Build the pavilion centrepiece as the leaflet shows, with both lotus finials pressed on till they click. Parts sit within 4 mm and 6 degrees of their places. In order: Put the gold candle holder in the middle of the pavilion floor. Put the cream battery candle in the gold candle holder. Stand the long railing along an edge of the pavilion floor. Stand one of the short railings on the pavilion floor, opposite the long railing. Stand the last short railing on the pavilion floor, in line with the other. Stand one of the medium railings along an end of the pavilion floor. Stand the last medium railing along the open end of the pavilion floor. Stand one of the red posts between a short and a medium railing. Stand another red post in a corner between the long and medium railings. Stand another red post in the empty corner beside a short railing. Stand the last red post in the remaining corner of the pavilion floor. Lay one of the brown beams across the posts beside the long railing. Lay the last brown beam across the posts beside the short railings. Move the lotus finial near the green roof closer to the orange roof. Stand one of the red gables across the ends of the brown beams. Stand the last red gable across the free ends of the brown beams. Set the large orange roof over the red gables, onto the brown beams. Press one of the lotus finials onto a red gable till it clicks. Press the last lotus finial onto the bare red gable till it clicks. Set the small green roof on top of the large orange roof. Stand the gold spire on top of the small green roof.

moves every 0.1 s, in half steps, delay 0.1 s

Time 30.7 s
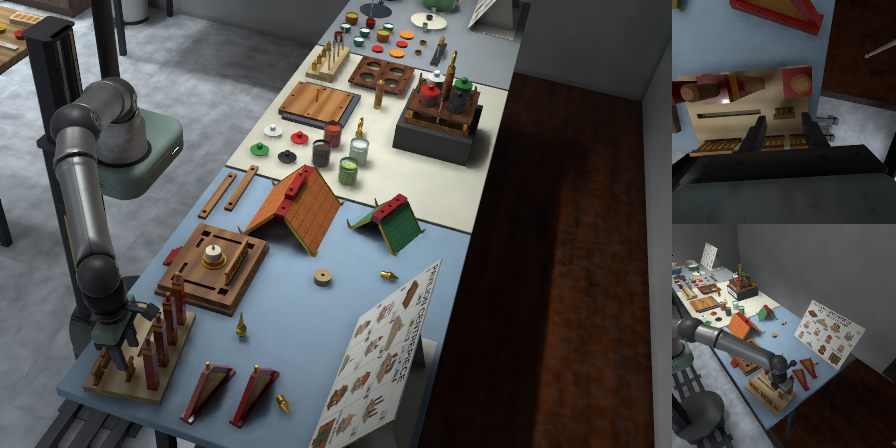C541 R423801474514599498484500401050e387719558

R500500500
R500500500
R500508500
R500524500
R500534500
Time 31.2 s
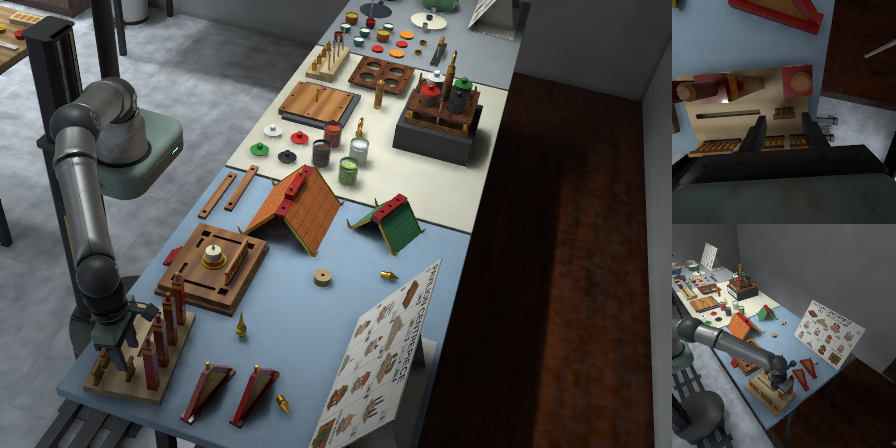C541 R423801474514599498484500401050e387719558

R500532500
R500522500
R498512499
R500506500
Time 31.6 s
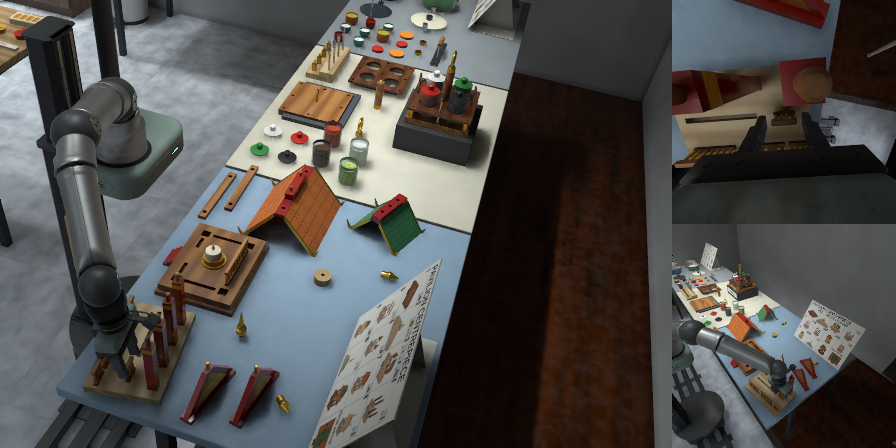C541 R423808474514599498484500401050e387722557

hold
hold
R499500502500500500460
R497500500500500500460
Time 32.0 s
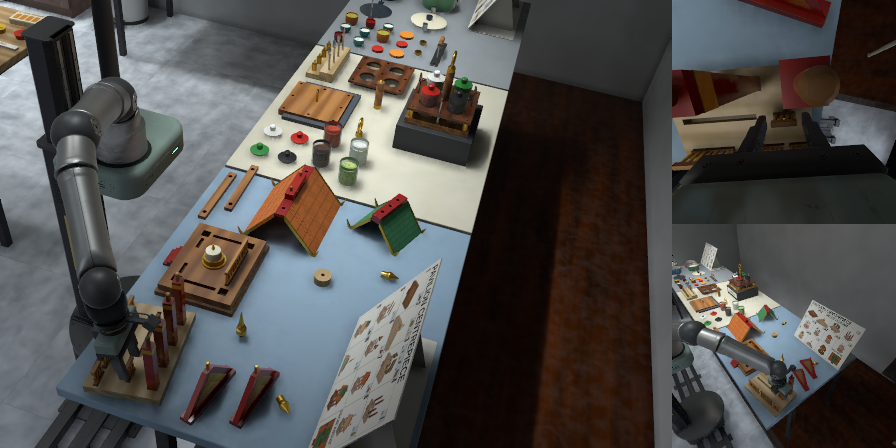C541 R423808474514599498484500401050e387723557

R498500499500500500465
hold
hold
hold
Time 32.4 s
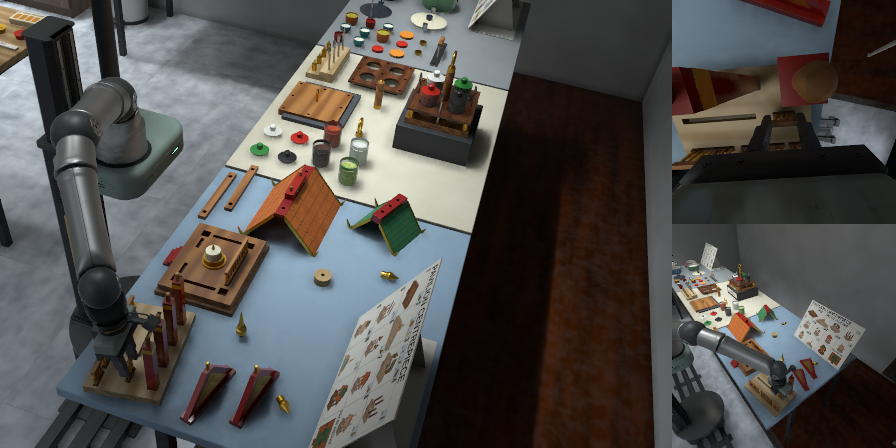C541 R423808474514599498484500401035e387723557

R500478500
R500452503
R502428513e490458518
R508422528e490442528
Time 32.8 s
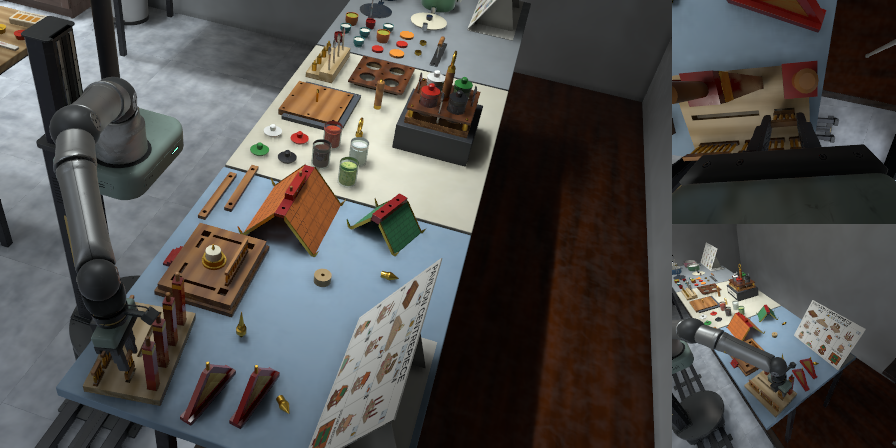C541 R423801474514599498484500401035e387720558

R515436557500502500500e488420542
R521456583500504500500e488408555
R521464596500504500500e490410562
R522464597502504501500e493418564
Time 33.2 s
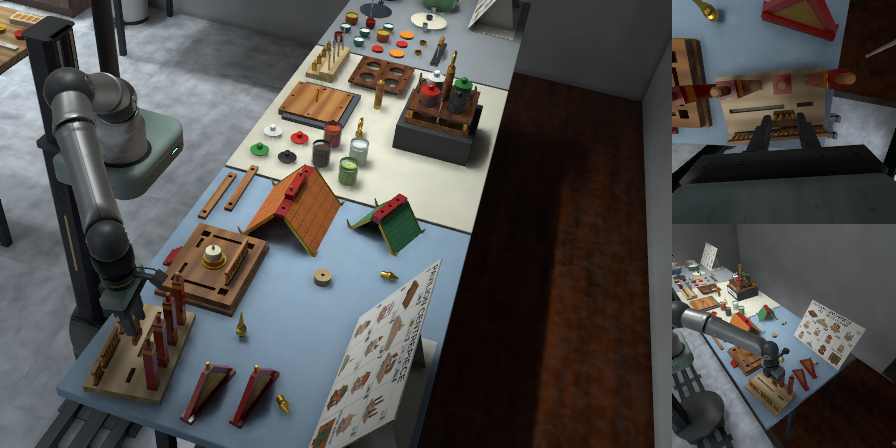C541 R426789488514599497482499402035e384703566

R524466599502504501500e498426564
R522468597
R524476599501504498500
R524484599
